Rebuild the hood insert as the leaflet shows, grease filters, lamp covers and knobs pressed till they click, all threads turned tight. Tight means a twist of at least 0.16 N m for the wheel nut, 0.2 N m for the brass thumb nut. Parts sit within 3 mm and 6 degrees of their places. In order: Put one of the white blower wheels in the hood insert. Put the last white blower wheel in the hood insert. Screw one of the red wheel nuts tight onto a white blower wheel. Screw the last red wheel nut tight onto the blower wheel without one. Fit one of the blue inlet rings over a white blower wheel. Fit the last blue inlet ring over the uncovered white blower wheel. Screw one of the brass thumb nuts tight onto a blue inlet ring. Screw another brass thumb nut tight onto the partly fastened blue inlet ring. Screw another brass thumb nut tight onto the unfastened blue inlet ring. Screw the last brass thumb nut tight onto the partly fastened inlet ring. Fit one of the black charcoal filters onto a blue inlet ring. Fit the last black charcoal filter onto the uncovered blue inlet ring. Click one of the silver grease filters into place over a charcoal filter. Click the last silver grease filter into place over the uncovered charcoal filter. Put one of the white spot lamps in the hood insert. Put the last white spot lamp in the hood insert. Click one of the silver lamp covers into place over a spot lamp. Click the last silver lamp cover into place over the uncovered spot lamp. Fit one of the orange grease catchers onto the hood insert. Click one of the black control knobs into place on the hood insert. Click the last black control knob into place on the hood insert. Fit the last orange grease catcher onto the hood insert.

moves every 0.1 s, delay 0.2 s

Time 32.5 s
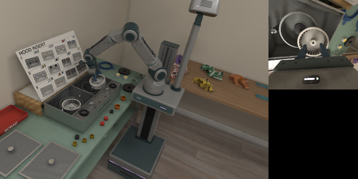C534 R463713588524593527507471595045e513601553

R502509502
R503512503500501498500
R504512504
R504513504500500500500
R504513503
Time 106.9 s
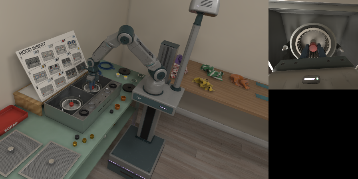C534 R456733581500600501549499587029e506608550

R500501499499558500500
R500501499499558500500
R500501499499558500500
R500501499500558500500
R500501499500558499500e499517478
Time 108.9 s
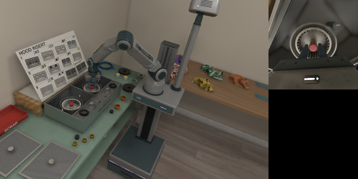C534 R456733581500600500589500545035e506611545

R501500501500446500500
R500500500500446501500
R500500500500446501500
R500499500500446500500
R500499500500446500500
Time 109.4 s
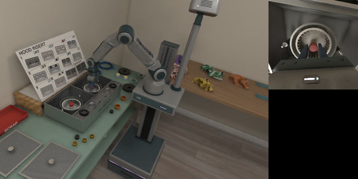C534 R456733581500600500498500600035e506606559

R500500500500446500500
R501500500500446500500
R500500500500446501500
R500500501500445501500e502498517
R500500501500445500500
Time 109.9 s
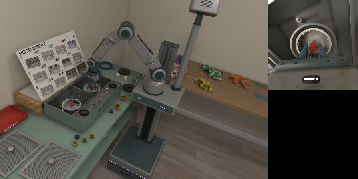C534 R456733580500600500414500550035e507604570

R500500500500446500500
R500499500500446500500
R501499500500446500500
R500500500500446501500
R500500500500446501500
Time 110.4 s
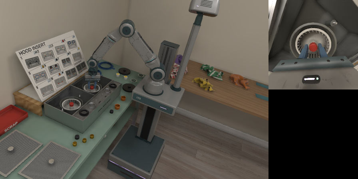C534 R456733581500600500408500462035e507603578

R500500501500450500500
R501500500500469500500
R500500500500489500500
hold
hold
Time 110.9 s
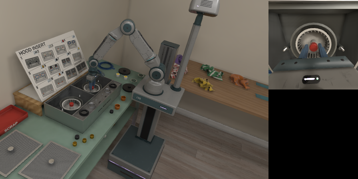C534 R456733581500600500472500404035e508604588

R500500500500500500465
hold
hold
hold
R501500500500504500500
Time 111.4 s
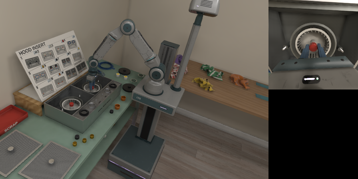C534 R456733580500600500472500404029e508604588

R501500500500523500500
R501500500500543500500
R501500500500553500500
R501500500500555500500
R501500500500555500500
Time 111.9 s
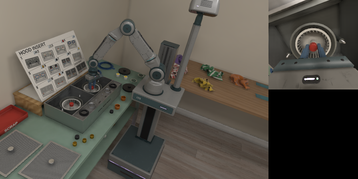C534 R456733580500600500435500424029e508604585

R501500500500554500500
R501501500499554500500e498501478
R501501500499554500500
R501501500500554499500
R501501500500555499500
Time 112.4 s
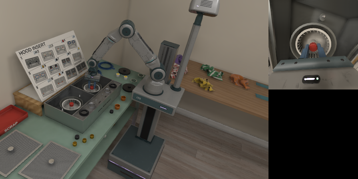C534 R456733581500600500403500526029e507603571

R501501499500555499500
R501501499500554499500
R500501499500554499500
R500501499499554499500
R500501499499554499500
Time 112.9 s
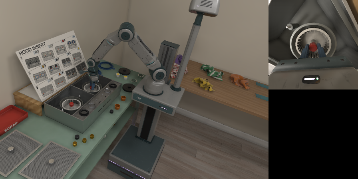C534 R456733581500600501472499596029e507605560

R500501499499554499500
R500501499499555499500
R500501499499555499500
R500501499499554500500e498511477
R500501499499554500500
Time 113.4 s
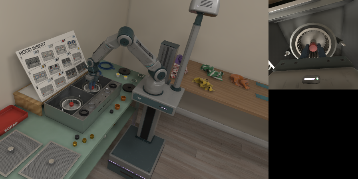C534 R456733581500600500567500574029e506609549

R500501499499554500500
R500501499500554500500
R500501499500554500500
R500502499499555500500
R500502499500555500500
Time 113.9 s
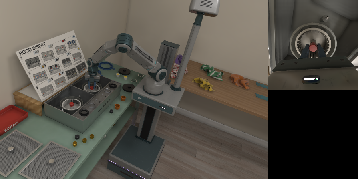C534 R456733581500600500600500492029e505614539

R500502499500550499500
R500502499500531499500e499511488
R500502499500512500510
R500502499499502500506
R501501500500496499500
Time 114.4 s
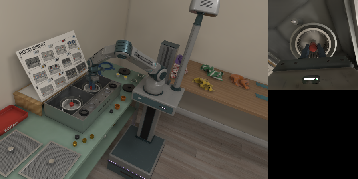C534 R456733581499600500564500423039e505621531

R501499500500477500500
R500499500500457500500
R500499501500447500500
R500500500500445500500
R500500500500445501500e501488517
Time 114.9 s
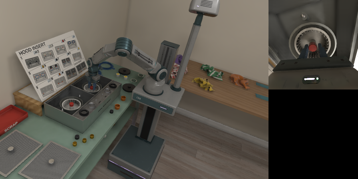C534 R456733581500600500594500466035e505617536

R500500500500445501500
R500500500500446500500
R500499500500446500500
R500499500500446500500
R501500500500446500500
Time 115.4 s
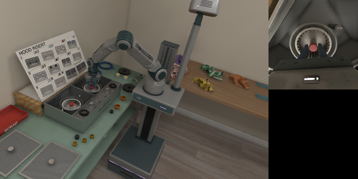C534 R456734581500600500578500562035e506611546

R500500500500445501500
R500500501500445501500
R500499501500446500500
R500499500500446500500
R500500500500446500500
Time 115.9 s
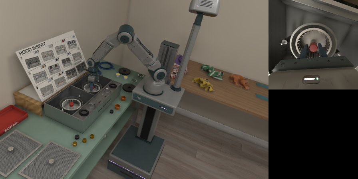C534 R456734581500600500487500599035e506606558

R501500500500446500500
R500500500500446500500
R500499500500446501500
R500500500500446501500
R501500500500446500500
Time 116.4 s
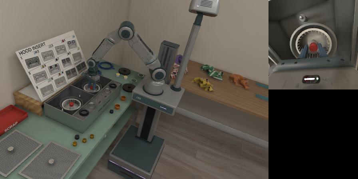C534 R456734581500600500414500550035e507604567

R500500500500446500500e501500517
R500500501500446500500
R500500501500446500500
R500500500500446500500
R500500500500446500500
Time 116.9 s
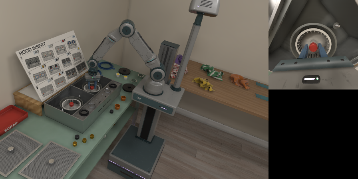C534 R456734581500600500412500453035e507604578

R500500500500449500500
R500499500499468501500
R500499500499489501500
hold
hold
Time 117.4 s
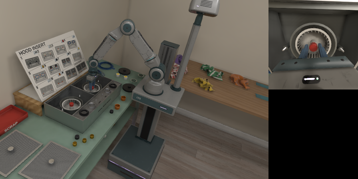C534 R456733581500600500472500404035e508604588

R500501500500500500465
hold
hold
hold
R501500501500504499500
R501500500500523499500
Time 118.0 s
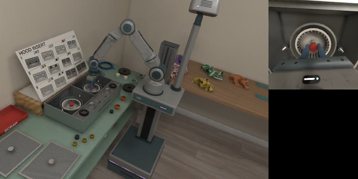C534 R456733580500600500472500404029e508604588

R501500500500543500500
R501500500500553500500
R501500500500555499500
R501500500500555499500e497500476
R501500500500555499500
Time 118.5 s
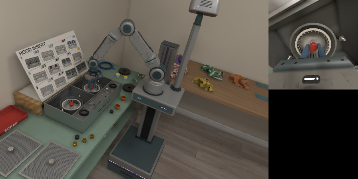C534 R456733580500600500421500439028e508603580

R501501500500554499500
R501501500500554499500
R501501500500554499500
R501501499500555499500
R501501499499555499500
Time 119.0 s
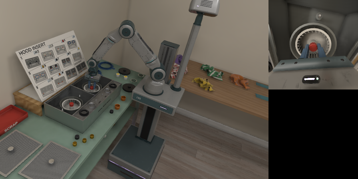C534 R456733581499600500407499536028e507604569

R501501499499554499500
R501501499499554499500
R501501499499554499500e497508477
R501501499499554499500
R500501499499555499500
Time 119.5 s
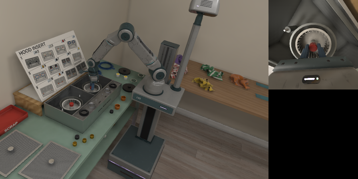C534 R456733581499600501472499596028e507605560

R500501499499555499500
R500501499499554500500
R500501499499554500500
R500501499499554500500
R500501499499554500500
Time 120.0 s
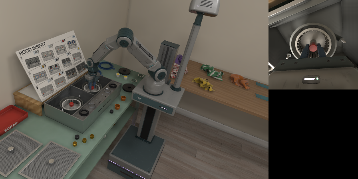C534 R456733581500600501575499566028e506611546

R500501499499555500500
R500501499500555500500e499515478
R500502499500554500500
R500502499500554500500
R500502499500551499500
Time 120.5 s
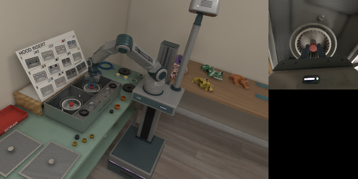C534 R456733581500600500596500471028e505618535

R500502499500532500500
R500502499500511500510
R500502499500502499506
R500501499
R500500500500499500500
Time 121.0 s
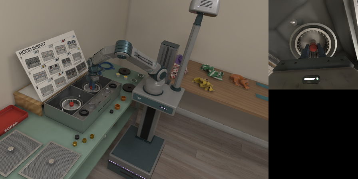C534 R456734581500600500563500422037e505622530

R501499500500495501500
R501499501500476501500
R500499501500455500500e500490513
R500499500500445500500
R500500500500444500500
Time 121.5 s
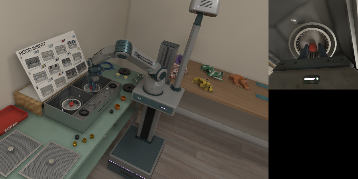C534 R456734580500600500574501433035e505620532

R500500500500444500500
R500500500500443500500
R500499500500443500500
R500499500500443500500
R500499500500444501500
